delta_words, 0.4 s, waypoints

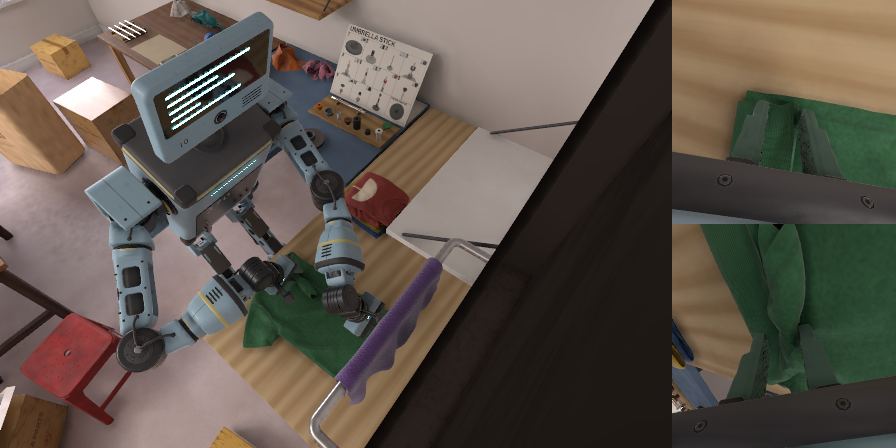R -166 1037 547, 36 83 41, -57 55 -61, 28. L 94 1042 381, 56 83 -4, -57 35 -75, 28. Base. Camera 1854, -3 81 58, 100 4 0

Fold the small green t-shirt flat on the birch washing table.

R left 19 up 42 near 21 L left 27 up 42 away 2 tipaway 0 B500500500
